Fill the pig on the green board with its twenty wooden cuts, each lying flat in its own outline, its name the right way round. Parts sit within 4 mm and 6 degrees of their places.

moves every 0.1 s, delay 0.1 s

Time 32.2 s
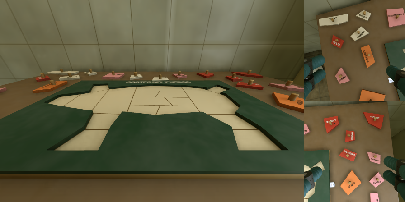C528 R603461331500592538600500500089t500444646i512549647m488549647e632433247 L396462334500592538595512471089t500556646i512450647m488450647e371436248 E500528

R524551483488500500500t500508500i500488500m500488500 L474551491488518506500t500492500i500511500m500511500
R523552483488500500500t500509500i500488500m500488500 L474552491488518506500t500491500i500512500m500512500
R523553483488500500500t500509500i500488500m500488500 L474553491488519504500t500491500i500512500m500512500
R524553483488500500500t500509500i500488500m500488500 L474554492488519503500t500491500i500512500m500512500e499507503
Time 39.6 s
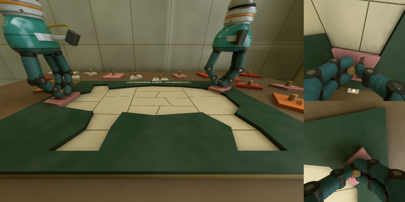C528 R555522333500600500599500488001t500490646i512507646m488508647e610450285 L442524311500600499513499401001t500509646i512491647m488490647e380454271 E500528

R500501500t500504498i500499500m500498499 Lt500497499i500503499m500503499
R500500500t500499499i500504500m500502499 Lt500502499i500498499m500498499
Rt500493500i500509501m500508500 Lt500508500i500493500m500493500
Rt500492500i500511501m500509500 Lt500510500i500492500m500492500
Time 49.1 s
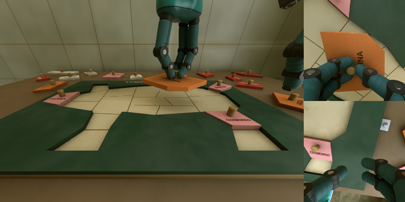C528 R563509290499600500597501524020t500481645i512518646m488518646e629441258 L514510308500600500424500435001t500509646i512490647m488491647e439451301 E500528

R558500496500498500500 L526501500499479499500
R558501496500498500500 L526501500499479500500
R558502496500498499500 L526501500500479500500
R557503496500498499500 L525502499500480499500
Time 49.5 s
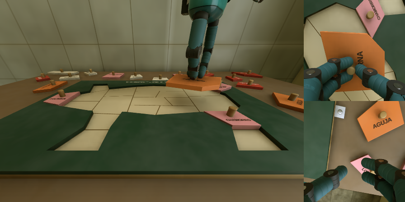C528 R589509289499600500596501527020t500481645i512518646m488518646e637439233 L526510308501600499448500414001t500509646i512490647m488491647e451452301 E500528

R553504496500498499500e501500469 L523502500500482499500
R546505496 L520503500500483500500
R536510497500499500500 L516507500500487500500
R527517498500499500500 L512511500500491500500e512503497
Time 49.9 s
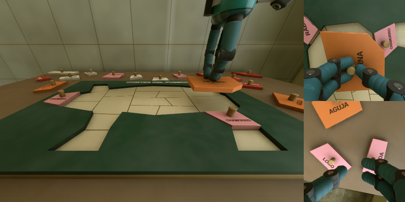C528 R612511287499600500596501529020t500481645i512518646m488518646e637439219 L536511308501600499475500403001t500509646i512490647m488491647e461452299 E500528

R516521499500499499500 L507514500500494500500e508504498
R508521499 L504515500500497499500
R503514500 L501510500500499499500
L500503500
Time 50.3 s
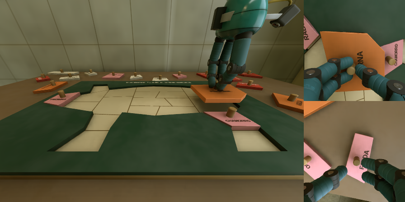C528 R620519286500600499595501530020t500481645i512518646m488518646e637439218 L540518308502600499485499401001t500509646i512490647m488491647e465455298 E500528

hold
hold
R499504501t500505500i500496500m500496500 L498503501500499500500
R499509502 L497506502
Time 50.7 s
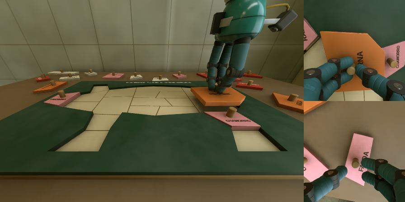C528 R620521286500600499595500530020t500481645i512518646m488518646e638439219 L540518308502600500485500401001t500509646i512490647m488491647e465455299 E500528

R499510501t500505500i500496500m500496500 L497506501
R499509500t500505500i500495500m500496500 L499504500
R500506500t500505500m500496500 L500505500
R500503500t500505500i500496500m500496500 L501508500
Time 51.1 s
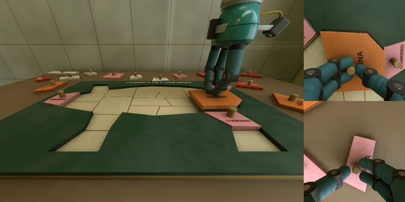C528 R620524287500600499595500530010t500486645i512514646m488514646e638439220 L539521308502600499486500401001t500509646i512490647m488491647e464457299 E500528

R500501500t500505500i500495500m500495500 L501508499
Rt500499500i500495500m500498500 L502505498
Rt500499500i500495500m500501500 L502502498
Ri500494500
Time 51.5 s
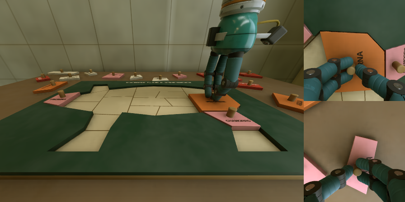C528 R620525287500600499595500530004t500489646i512509647m488511647e638439221 L539524308502600500486500401001t500509646i512490647m488491647e465458299 E500528

Rt500505498i500498499m500497499
Rt500506498m500495499
R500498500m500496499 L500501500
R500487500i500499499m500496499 Lt500499499i500501499m500500499
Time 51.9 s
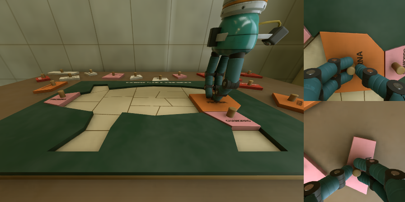C528 R620525287500600499595500530002t500490645i512508647m488511647e638439221 L539524308502600500486500401001t500509646i512490647m488491647e465459299 E500528

R500475500 Lt500505500i500496500m500495500
R500473500 Lt500510500i500492500m500492500
R500477500 Lt500510500i500492500m500491500
R500484500 Li500494500m500493500
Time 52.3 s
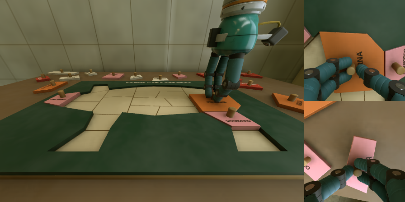C528 R620517287500600500595500530001t500491645i512508647m488511647e637438218 L539524308502600500486500401008t500513646i512487647m488487647e465459299 E500528

R500491501 L500497500t500503500i500497500m500497500
R500496501 L500486500i500499500
Re501504498 L500475500
L500474500500500501500
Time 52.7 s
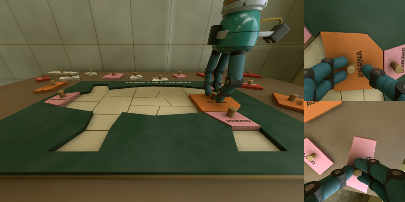C528 R620512287500600500595500530001t500491645i512508647m488511647e637438217 L539521308502600499486500401020t500519646i512482647m488482647e464457299 E500528

L500478500500500502500
L500488500
R500500500501500500500 L501496500500500501500
R500500500
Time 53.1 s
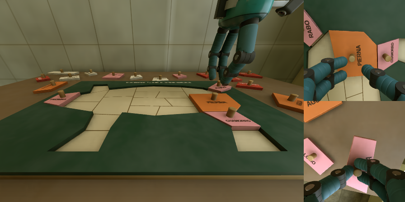C528 R620512287500600500595500530001t500491645i512508647m488511647e637439217 L539512308500600500486500401020t500519646i512482647m488482647e465452298 E500528

R500500499500500500500 L500500500
hold
R500500500
hold
B502496503
